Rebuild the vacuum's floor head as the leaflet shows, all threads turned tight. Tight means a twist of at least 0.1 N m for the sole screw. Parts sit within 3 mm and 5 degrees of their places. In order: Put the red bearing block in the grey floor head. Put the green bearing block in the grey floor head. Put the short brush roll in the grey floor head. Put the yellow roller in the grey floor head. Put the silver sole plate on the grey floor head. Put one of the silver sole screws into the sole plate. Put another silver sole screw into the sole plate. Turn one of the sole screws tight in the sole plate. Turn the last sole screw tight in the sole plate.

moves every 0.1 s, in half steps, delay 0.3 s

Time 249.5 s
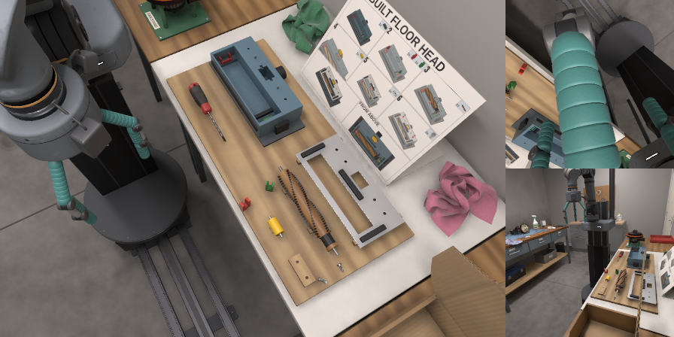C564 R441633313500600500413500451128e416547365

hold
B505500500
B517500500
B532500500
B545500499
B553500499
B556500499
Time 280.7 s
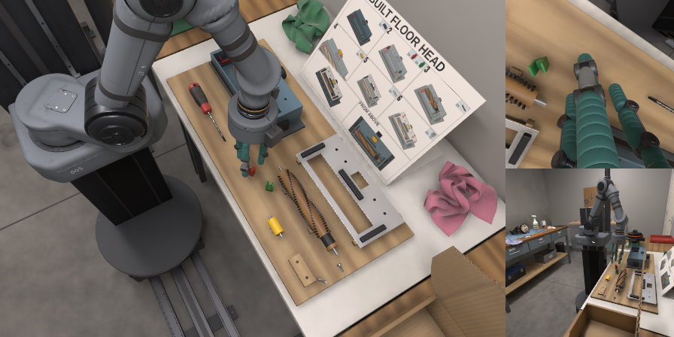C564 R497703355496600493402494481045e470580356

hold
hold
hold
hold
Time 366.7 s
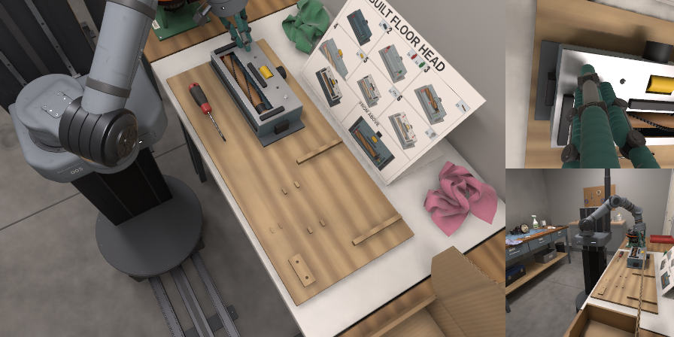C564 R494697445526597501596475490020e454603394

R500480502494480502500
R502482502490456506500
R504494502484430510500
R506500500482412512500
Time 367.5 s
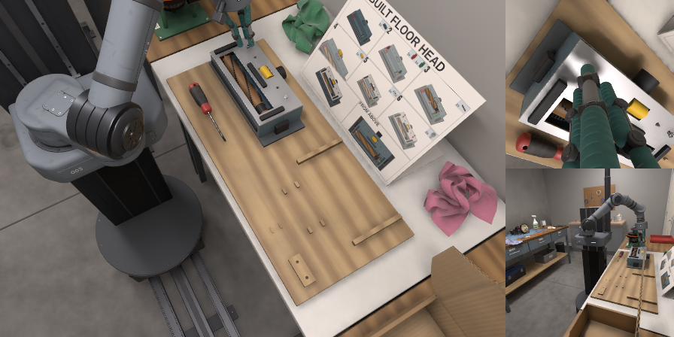C564 R494694445518598501586484548021e458599395

R504502500492398512500e522506506
R504500500494400512500
R504500498496406510500
R504502502498426508500
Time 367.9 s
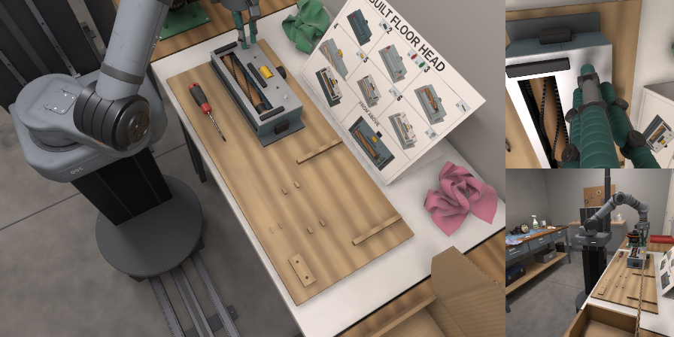C564 R495695445508600500529497596021e463598397

R504502500498448506500
R502500500500472504500
hold
R500500500500498500500
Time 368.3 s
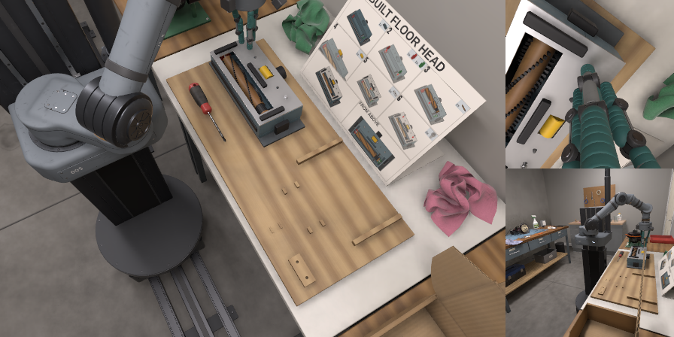C564 R496695445501600500473500596021e467599398

hold
hold
hold
R500510498500498498497
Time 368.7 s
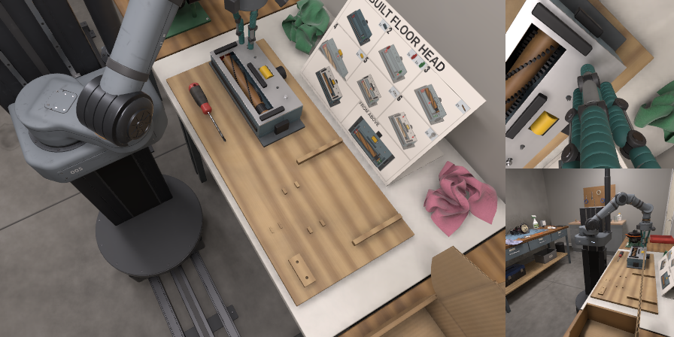C564 R496695445500600500461499592021e468599398

R500518498500496498479
R498514498
hold
hold
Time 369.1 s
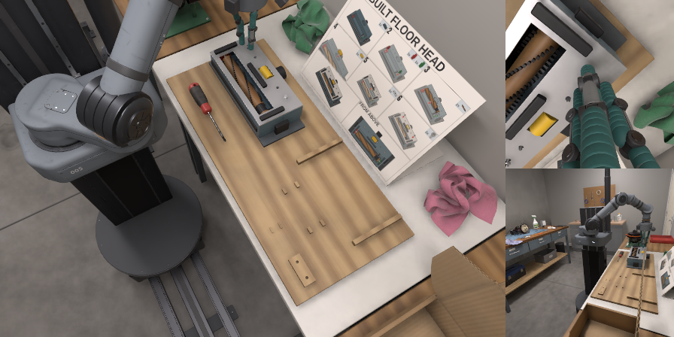C564 R496696445500600500459500591017e468599398

hold
hold
R498506502
R498508500500508502500
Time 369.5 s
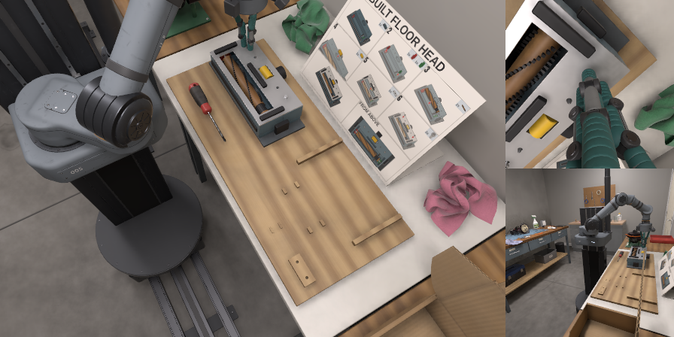C564 R496697445501600500459500591010e467600398

R498508500500550502500
R498508500498594500500
R498508500498616500500
R498508500500620502500
R498508500502620502500e502514496
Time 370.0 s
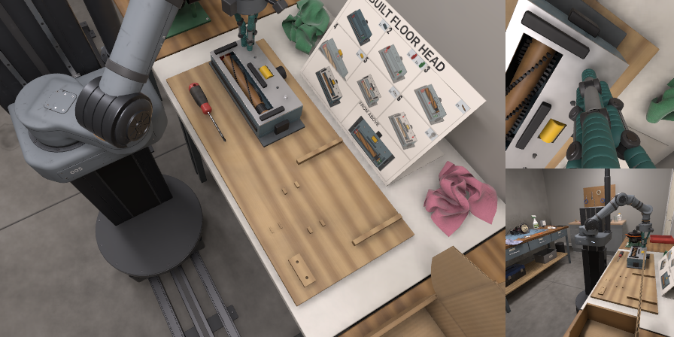C564 R496697445500600500473500596010e468600398

R498508500500622500500e498518496
R498506500500622500500e498510498
R498504500500620502500
R498504500500622502500
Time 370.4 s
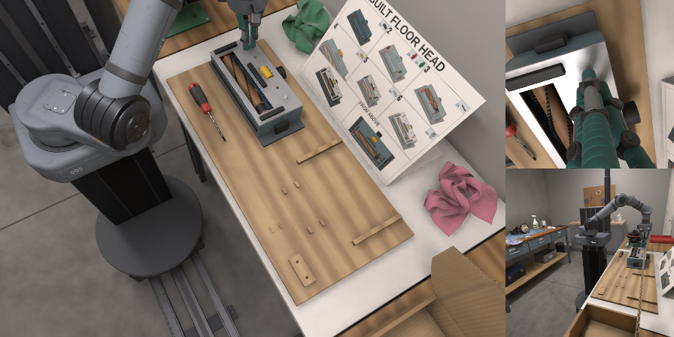C564 R496697445501600500566499575010e467601398

R498502500500622500500
R498500500500622500500
R498500500502620500500e498512492
R498500500502620500500
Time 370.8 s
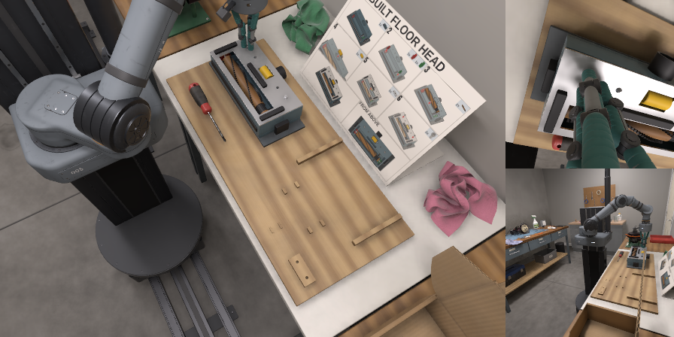C564 R496697445501600499600499495009e467603398

R498500500502620500500
R498500500500620500500
R498498500500620500500
R498498500500620500500
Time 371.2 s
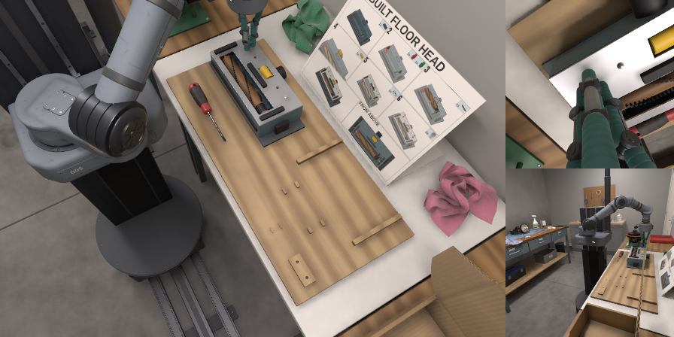C564 R496697445501600500567499426009e467605397

R498498500500620500500
R498498500500620500500
R498498500500620500500
R498498500500620498500
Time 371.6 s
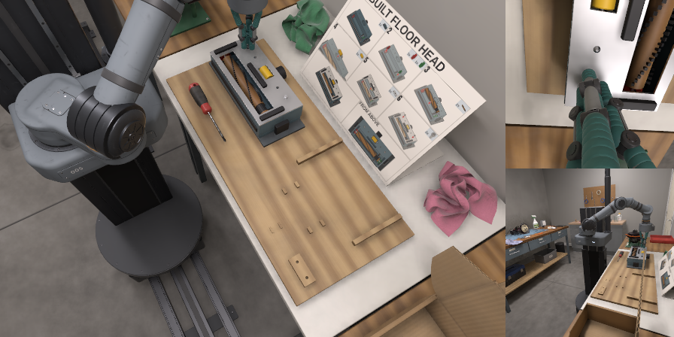C564 R496697445500600499473499404009e467607397

R498498500500620498500
R498498500500620500500
R498498500500620500500
R498498500500620500500
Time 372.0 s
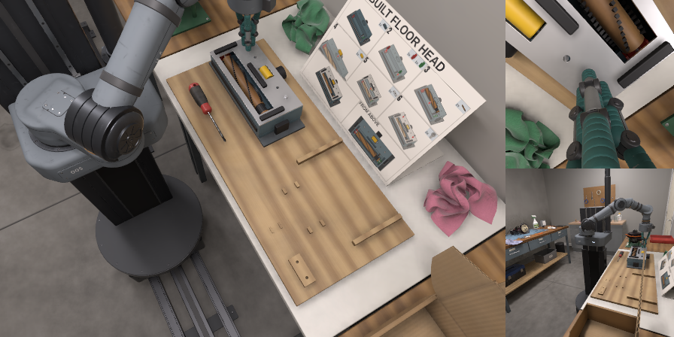C564 R496697445501600499408500462009e466608396

R498498500500612500500e496526496
R498498500500570500500
R498498500502526500500
hold
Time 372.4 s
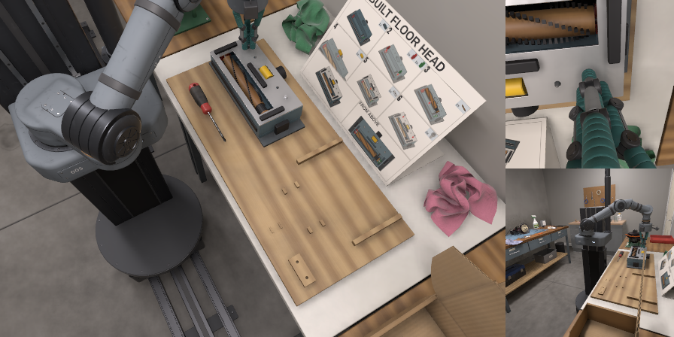C564 R496697445500600499412500548009e466611396

hold
R498498500500498500510
R498498500500498500509
hold
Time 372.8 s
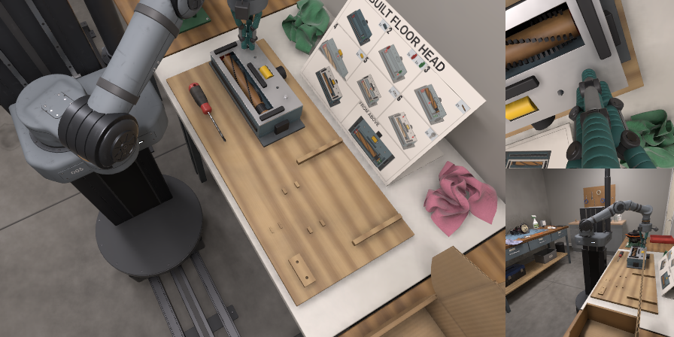C564 R496697445500600500424500565009e466614395

hold
R502502500500492500500
R502500500500450500500
R500500500500406500500
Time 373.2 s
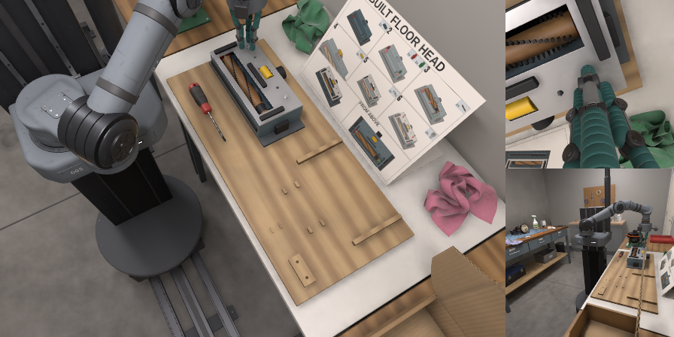C564 R496697445500600500424500565019e466613395

R500500500500386500500
R500500500500380500500
R500500500498380500500
R500500500500382500500
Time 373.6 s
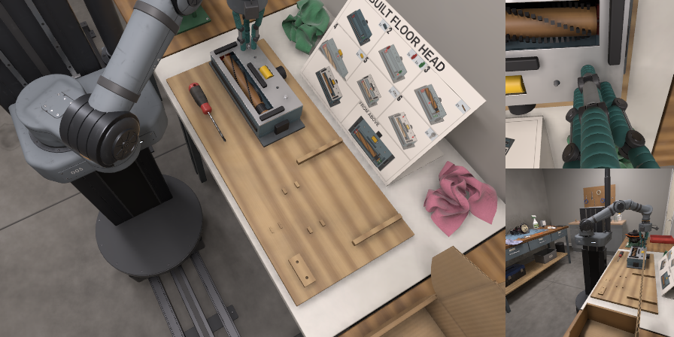C564 R496697445500600500406500534019e466612395

R500500500500380500500
R502498500500380500500
R500500500500380500500
R500502500500380500500
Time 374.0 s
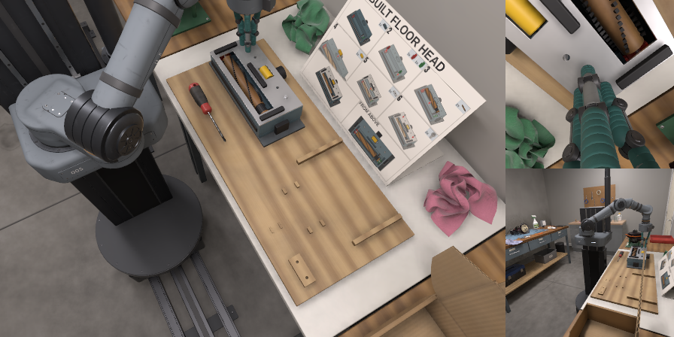C564 R496697445500600500421500439019e466609396

R500500500500380500500
R500498500500380500500
R500500500498380500500e500498502
R500500500498380500500
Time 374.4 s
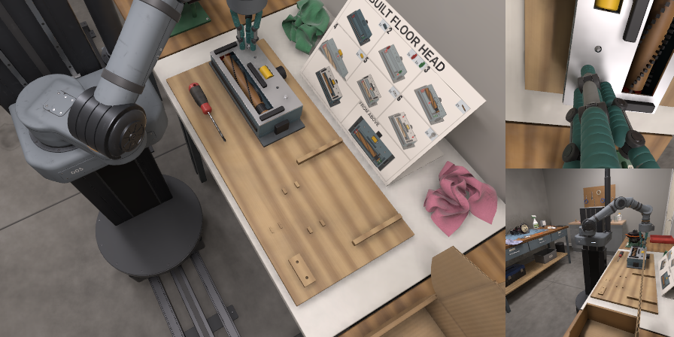C564 R496697445501600500499500400019e466606396

R500500500500380502500
R500500500500380502500
R500500500500380500500
R498500500500380500500
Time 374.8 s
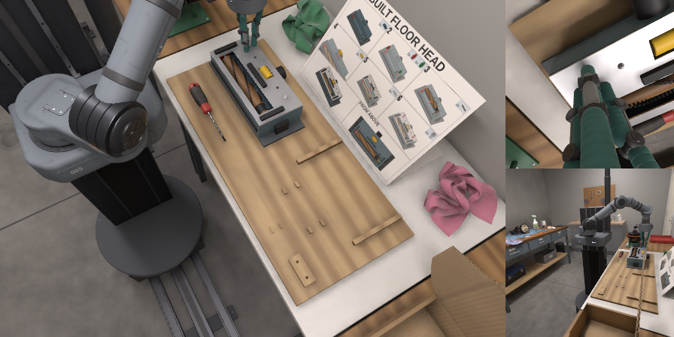C564 R496697445501600500570499429019e467605397

R500500500500382500500
R500500500500380500500
R500500500498380500500
R500500500498380500500
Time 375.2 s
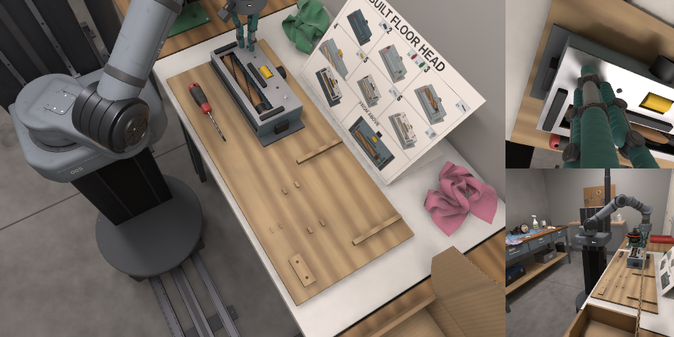C564 R496697445500600500598500522019e467603397

R500500500500380500500
R500502500500380500500
R500500500500380500500
R500502500500388500481
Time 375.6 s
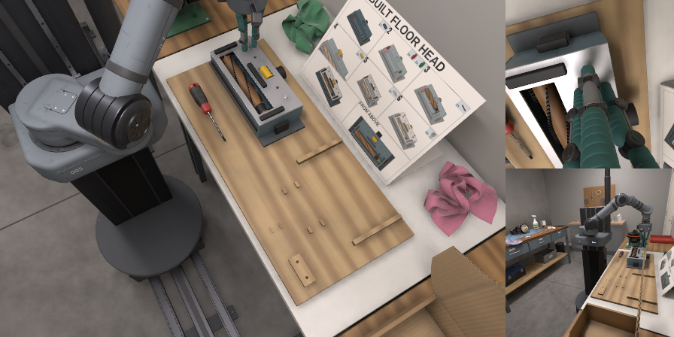C564 R496697445500600500553500585019e467601398

R500500500500430500500
R500500500
hold
hold
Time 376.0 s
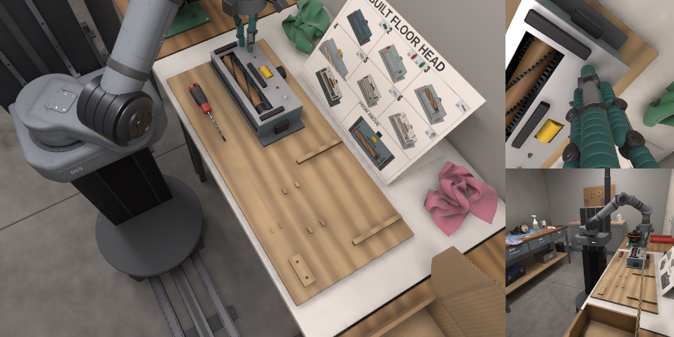C564 R496698445500600500463500593018e468600399

R498500500500500500500
hold
hold
R498504500
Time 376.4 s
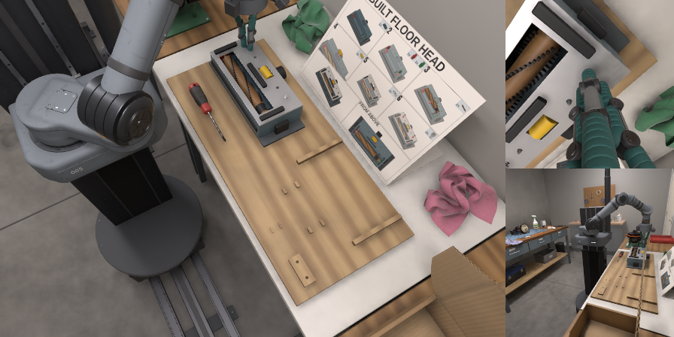C564 R496697445500600500459500591010e468599399

R498506500500508500500e500512498
R498506500500550500500
R498506500500596500500
R498506500500616502500
R498506500500620502500
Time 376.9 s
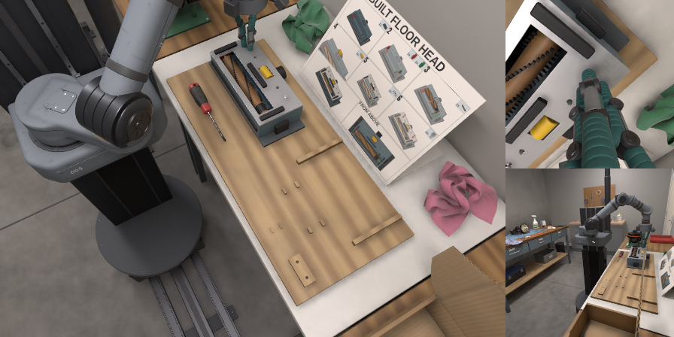C564 R496697445501600500465500594010e468600399

R498506500500622500500
R498506500500622500500
R498504500500622502500
R498504500500622502500
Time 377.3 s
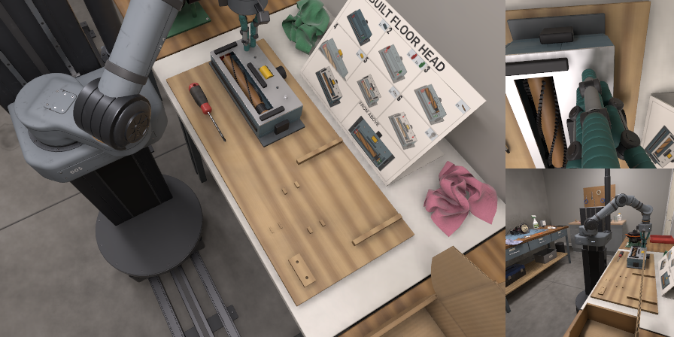C564 R496697445501600500537500593009e467601398

R498502500500622500500
R498500500500620500500e498514494
R498498500502622500500
R498498500502622500500
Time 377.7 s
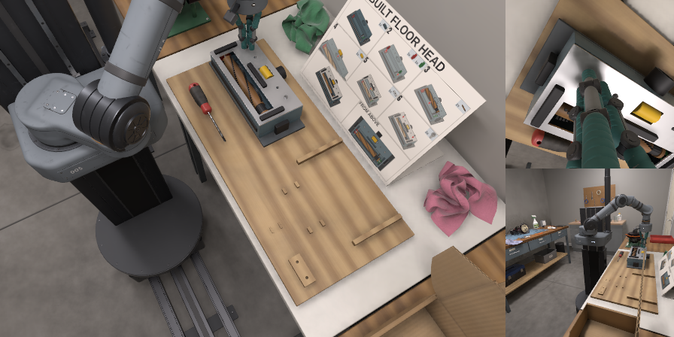C564 R496698445501600500598500518009e467602398

R498496500500620500500
R498496500500620500500
R498496500502622500500
R498496500502620500500
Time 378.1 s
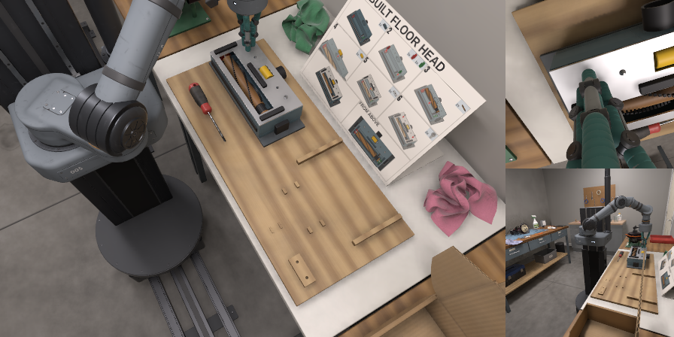C564 R496698445501600500582499442009e467605397

R498496500500620500500
R498496500500620500500
R498496500500620500500
R498496500500620498500
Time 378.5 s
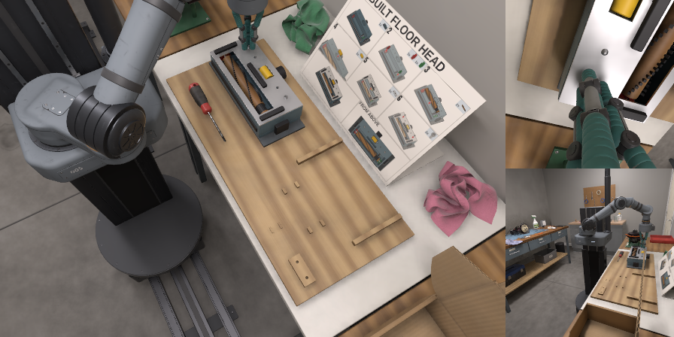C564 R496698445500600500506500400009e467606397

R498496500500620498500
R498496500500618500500
R498496500500620500500
R498496500500620500500e494522494
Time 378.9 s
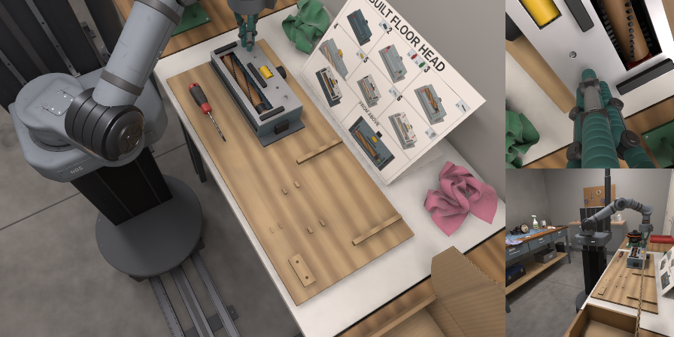C564 R496698445500600499418500442009e467608396

R498496500500620498500
R498496500500612498500
R498496500500570500500
hold
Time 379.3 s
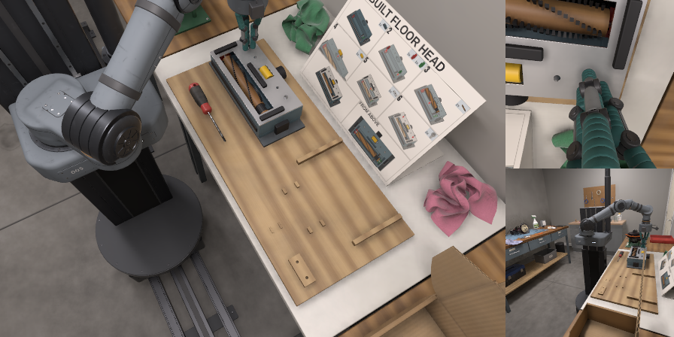C564 R496698445500600499401500517009e466611396

R498496500500504500500
hold
hold
R498496500502500500510
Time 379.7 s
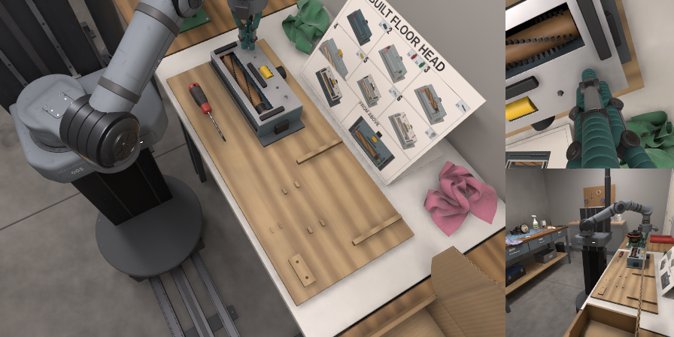C564 R496698445500600499424501565009e466613395

R498496500502500500509
hold
hold
R502502500498490500500
R502500500498450500500
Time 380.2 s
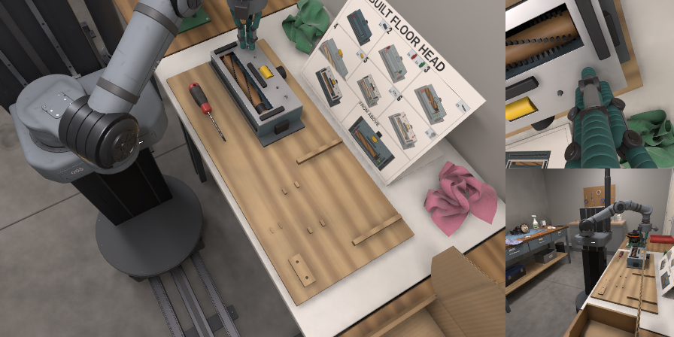C564 R496697445500600500424500565014e466613395

R500500500500406500500
R500500500500384500500
R500500500500380500500
R500500500500380500500
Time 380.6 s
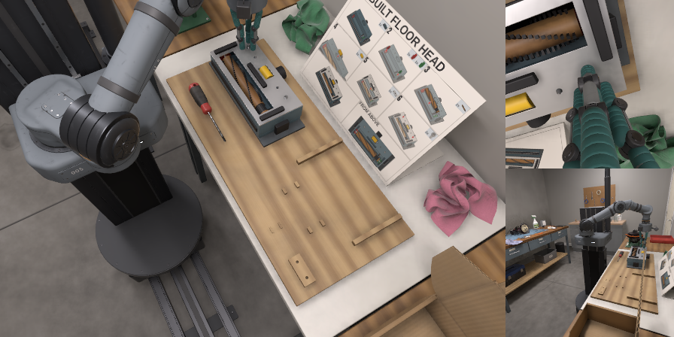C564 R496697445500600499415501553019e466613395

R500500500500380502500
R500500500500380502500
R502500500500382500500
R500500500500382500500
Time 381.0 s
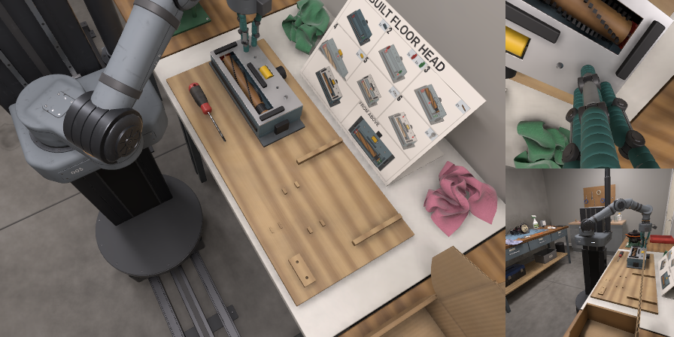C564 R496697445501600500402501478019e466609396

R500500500500380500500
R500500500500380500500
R500500500500380500500e500496500
R500498500500380500500
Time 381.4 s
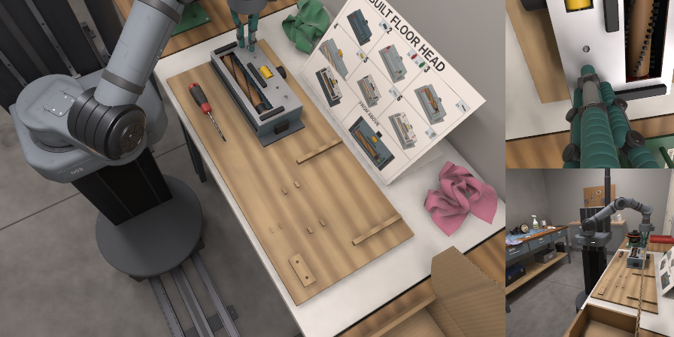C564 R496697445500600500466500406019e467607397

R500500498500380500500
R500500500500380500500
R500500500498382500500
R500500500498380500500
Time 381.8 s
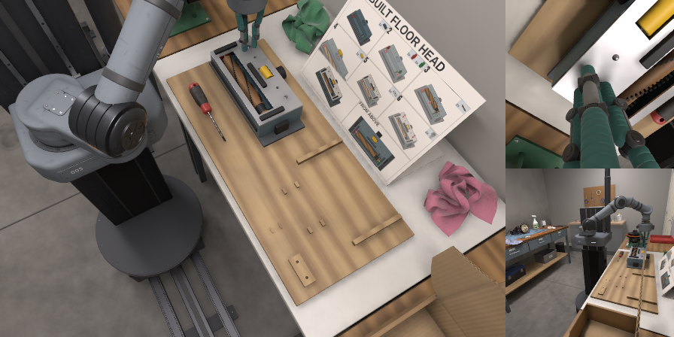C564 R496697445501600500543500410019e467605397

R500500500500380502500
R500500500500380502500
R500500500500380500500
R500500500500380500500
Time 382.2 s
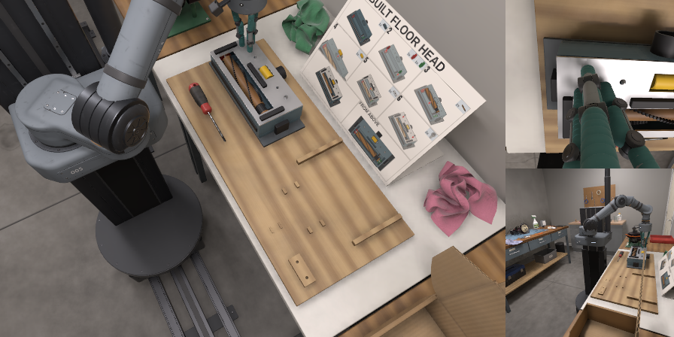C564 R496697445501600500597499477019e467603397

R500500500500380500500
R500502500500380500500
R500502500500380500500
R500502500500380500500e500500500
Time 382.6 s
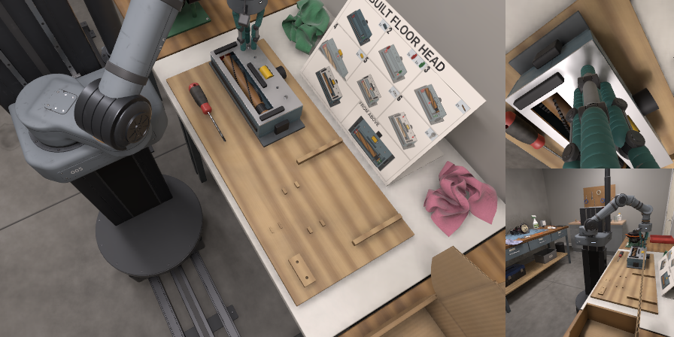C564 R496697445500600500571500571019e467601398

R500502500500390500481
R500502500500430500500
hold
hold
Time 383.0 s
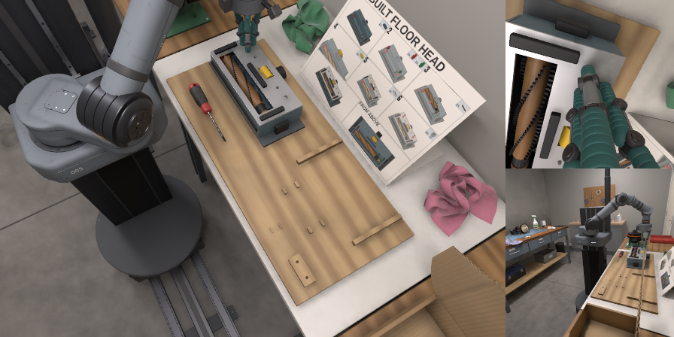C564 R496698445500600500488500599019e468600399

hold
hold
hold
R498498500500500500500
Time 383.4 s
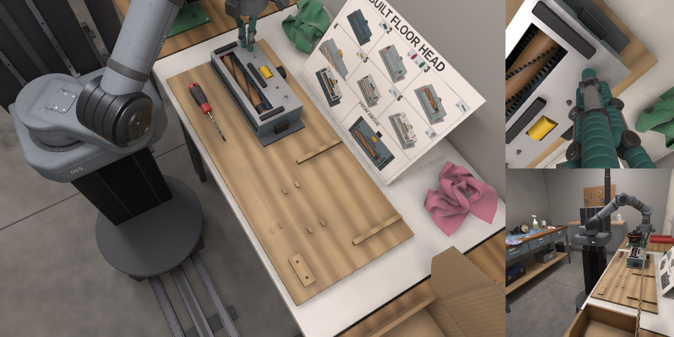C564 R496698445500600500459500591010e468600399

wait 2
R498498502500550500500
R498498502500600500500
R498498502500618500500
R498498502500620500500
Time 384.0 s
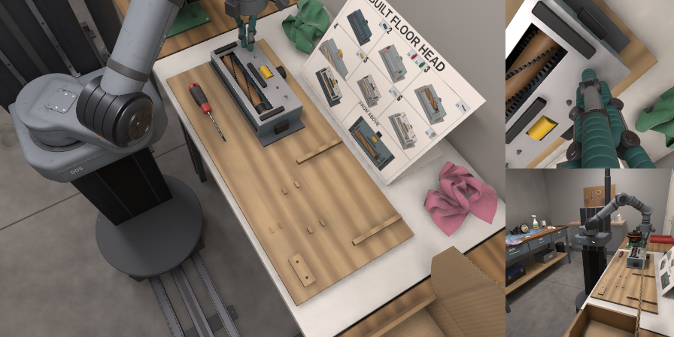C564 R496698445500600500459500591010e468600399

R498498502500620500500e496510492
R498498502500620500500
R498498502500620500500
R498498502502620500500
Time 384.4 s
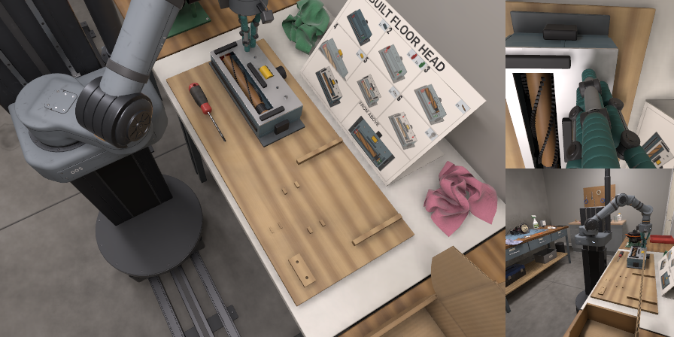C564 R496698445500600500527500596010e468601399

R498498502502618500500
R498498500500618500500
R498498502500620500500
R498498500500620500500
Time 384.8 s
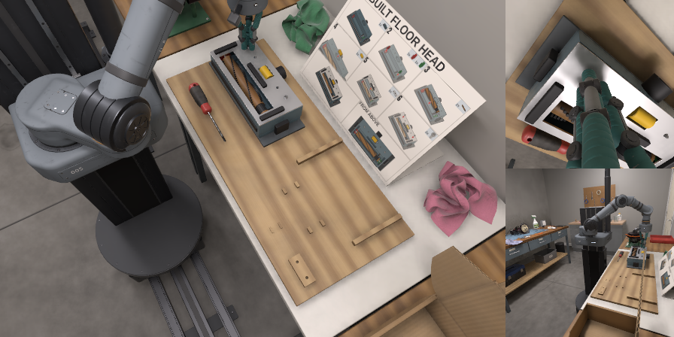C564 R496698445500600500596500528010e467603398

R498498500500620498500
R498498500500620498500e496514494
R498498500502620500500
R498498500502620500500
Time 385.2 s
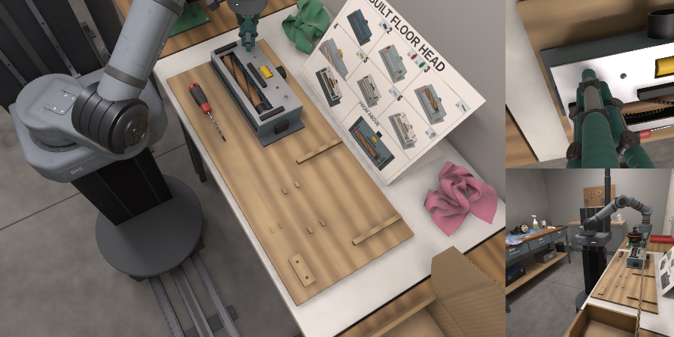C564 R496698445500600500582500442010e467604398

R498498500500620500500
R498498500500620500500
R498498500500620500500
R498498500500620500500
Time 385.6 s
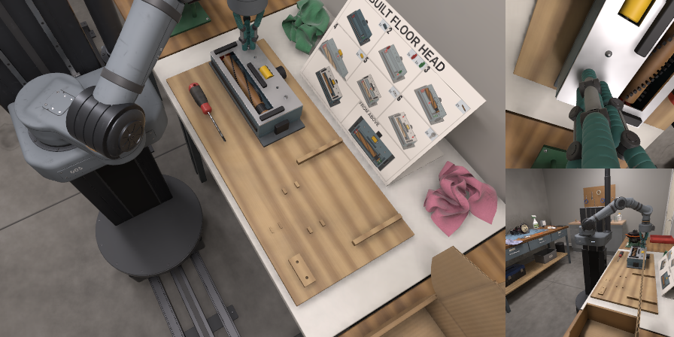C564 R496698445500600500506500400010e467607397

R498498500500620500500
R498498500500620500500
R498498500500618500500e496518498
R498498500500620500500
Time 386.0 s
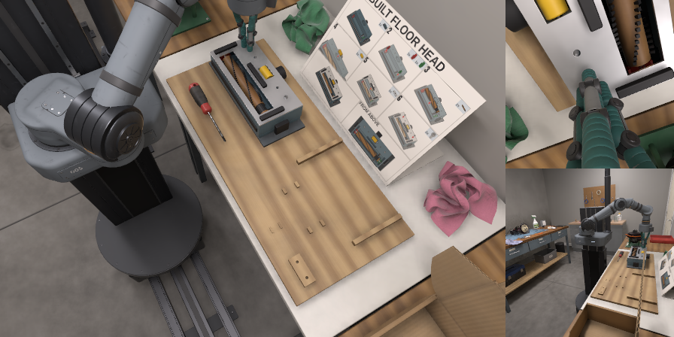C564 R496698445500600500426500433010e467608396

R498498500500620500500
R498498500500612500510
R498498502500570500509
R500498500500524500500
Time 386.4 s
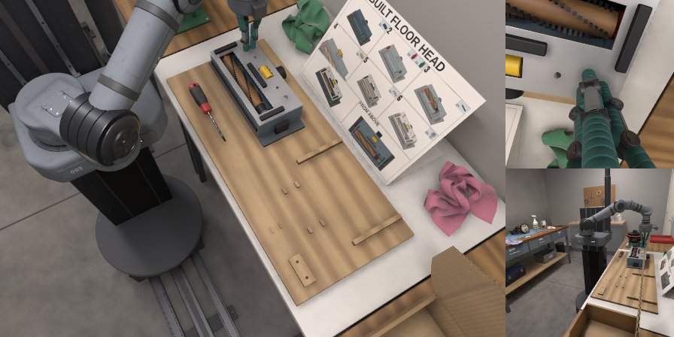C564 R496698445500600500401500517010e466612395

hold
hold
hold
hold
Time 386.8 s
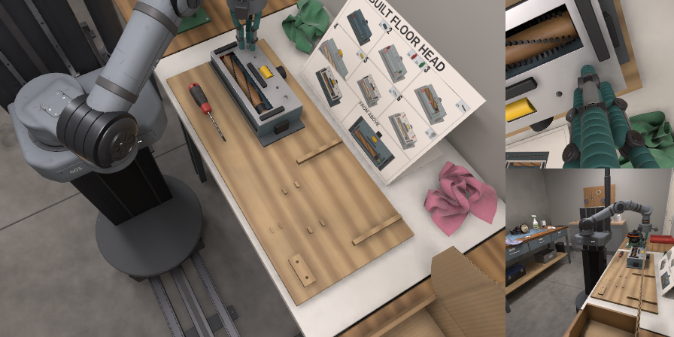C564 R496698445500600500424500565019e466613395

R498500500498450500500
R500500500498400500500
R500500502500382500500
R500500500500382500500
